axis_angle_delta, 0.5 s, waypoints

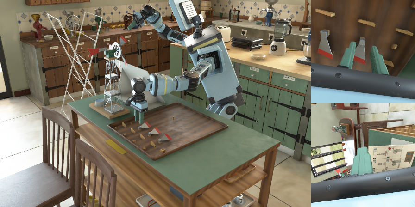R 601 -134 1321, 70 47 -55, -30 -50 -81, 0. L 487 671 946, 0 -1 -100, 62 -78 1, 31. Base. Camera 372 2164 1692, 1 -92 -40, -100 -1 -1

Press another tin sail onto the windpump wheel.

right position: 0.0 0.0 0.0
left position: 0.2 -0.1 0.0; rotation: 0.54 -0.84 -0.04 0.2
base: 0.0 0.0 0.0
